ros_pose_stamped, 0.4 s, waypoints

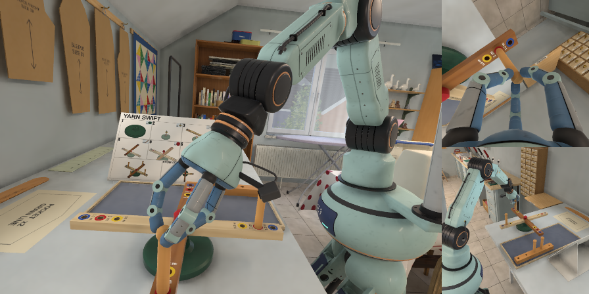R 497 474 1030, 42 37 -83, 62 55 56, 16, tips 0 -12 146, 15 9 146, -17 10 146. Base. Camera 422 728 1212, 6 -97 -22, -99 -8 8
pose: {position: {x: 0.4973, y: 0.4744, z: 1.0295}, orientation: {x: 0.390, y: 0.873, z: 0.266, w: 0.123}}
gripper: {position: 0.0164}
thumb: {thumb_x: 0.0000, thumb_y: -0.0120, thumb_z: 0.1456}
index: {index_x: 0.0147, index_y: 0.0091, index_z: 0.1461}
middle: {middle_x: -0.0166, middle_y: 0.0099, middle_z: 0.1460}
base: {forward: 0.0000, left: 0.0000, turn_left: 0.000}

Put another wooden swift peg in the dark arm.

pose: {position: {x: 0.4973, y: 0.4744, z: 1.0265}, orientation: {x: 0.392, y: 0.873, z: 0.266, w: 0.119}}
gripper: {position: 0.0166}
thumb: {thumb_x: 0.0000, thumb_y: -0.0141, thumb_z: 0.1457}
index: {index_x: 0.0158, index_y: 0.0101, index_z: 0.1461}
middle: {middle_x: -0.0177, middle_y: 0.0110, middle_z: 0.1459}
base: {forward: -0.0002, left: -0.0004, turn_left: 0.000}
